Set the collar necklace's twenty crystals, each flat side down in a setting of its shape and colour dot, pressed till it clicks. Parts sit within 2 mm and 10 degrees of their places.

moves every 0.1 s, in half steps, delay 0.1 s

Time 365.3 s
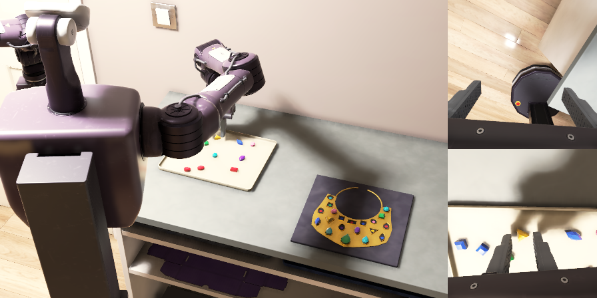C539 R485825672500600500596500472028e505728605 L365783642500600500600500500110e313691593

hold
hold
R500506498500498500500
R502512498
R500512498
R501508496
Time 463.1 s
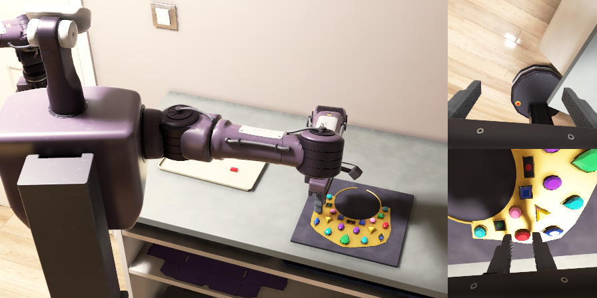C539 R555823586500600500464500407026e542723520 L365783642500600500600500499110e313691593

R468478524
R453482536
R439488546
R428492554
R423496558
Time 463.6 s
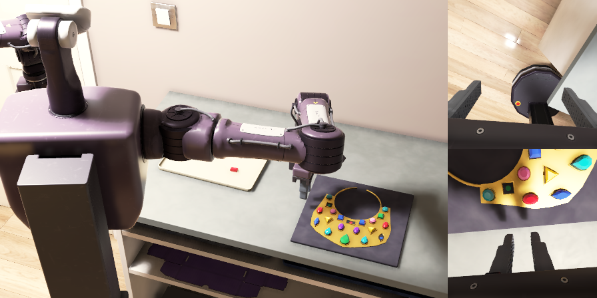C539 R544819595500600500464500407022e543723525 L365783642500600500600500500110e313691593

R423498558
R423498558500498500500
R423498558
R423498558
R423498558
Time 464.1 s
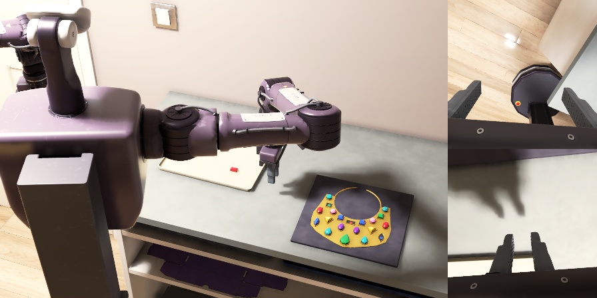C539 R523819612500600500465500407022e544724544 L365783642500600500600500499110e313691593

R425500558e483498593
R425504556e477496592
R434508551
R444514543
R457518532
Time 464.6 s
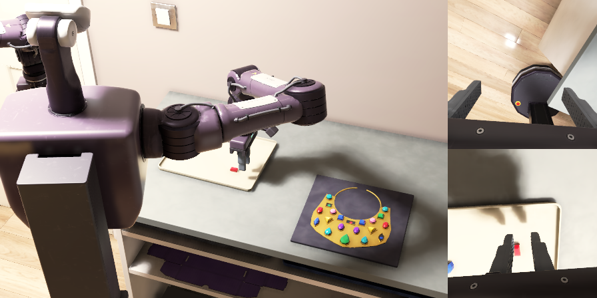C539 R504820627500600500464500407022e539724567 L365783642500600500600500500110e313691593

R469518522
R480516511
R489512507
R496508501
hold
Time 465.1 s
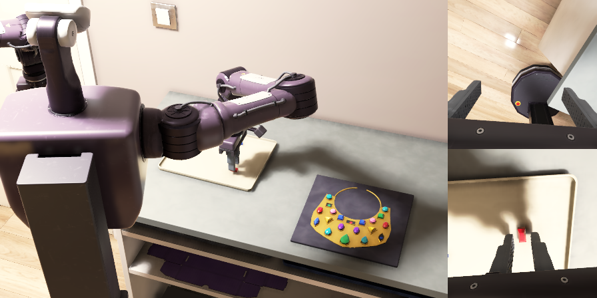C539 R497825633500600500464500407022e535726576 L365783642500600500600500499110e313691593

hold
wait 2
R498504498
R500510498
R500510498
R500506498
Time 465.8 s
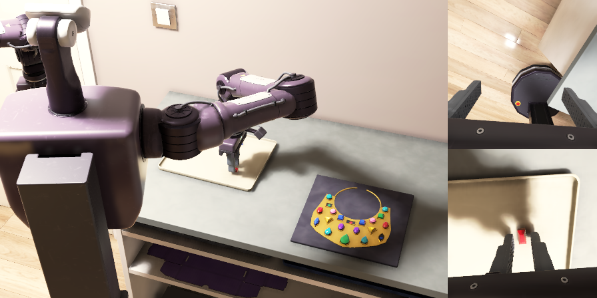C539 R497827632500600500465500406022e535726576 L365783642500600500600500500110e313691593

R498504498
hold
hold
R499498496500500500478
hold
hold
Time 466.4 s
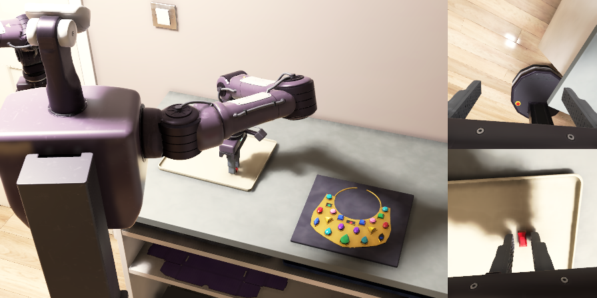C539 R497828632500600500465500406022e535727577 L365783642500600500600500499110e313691593

hold
hold
hold
R500496500
R500484498
R500474498
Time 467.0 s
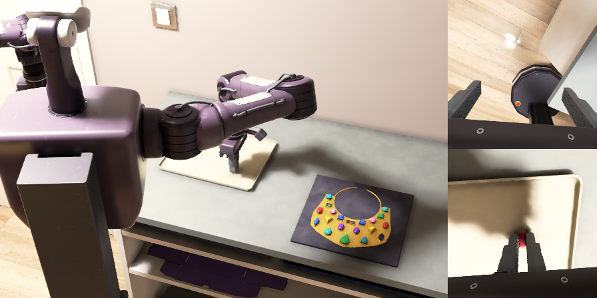C539 R498827632500600500465500406010e535727577 L365783642500600500600500499110e313691593

R505468493
R516468484
R534472471
R550478459
R568486445
